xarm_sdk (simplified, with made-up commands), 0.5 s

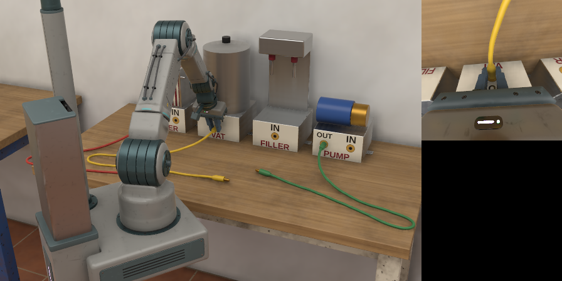R 507 493 57, 32 24 -92, -61 79 -1, 17. Base. Camera -341 -1185 898, 40 81 -43, 89 -46 -3
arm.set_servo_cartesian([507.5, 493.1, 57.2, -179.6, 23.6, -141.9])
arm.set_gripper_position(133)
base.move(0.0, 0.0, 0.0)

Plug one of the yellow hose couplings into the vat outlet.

arm.set_servo_cartesian([514.0, 499.0, 56.4, -179.9, 24.9, -141.7])
arm.set_gripper_position(2)
base.move(-0.2, 0.0, 0.0)
